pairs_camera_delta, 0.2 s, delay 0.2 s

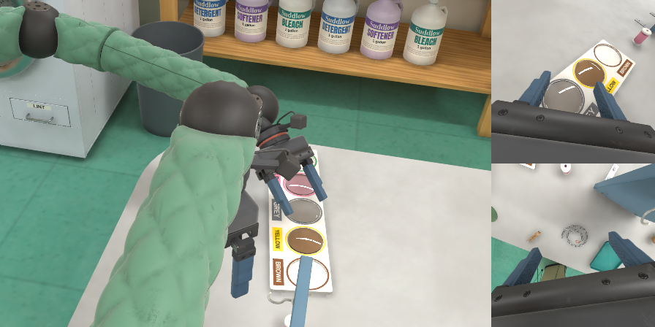R -37 117 805, -5 78 63, 51 56 -65, 110. L 112 73 1206, 43 88 -19, -83 31 -46, 71. Camera 852, 5 -78 -63

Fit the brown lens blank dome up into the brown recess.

R: position x=+0 y=+0 z=+0 rotation rx=+0.0 ry=+0.0 rz=-0.1 | L: position x=-4 y=+31 z=-43 rotation rx=+0.1 ry=+0.0 rz=+0.0
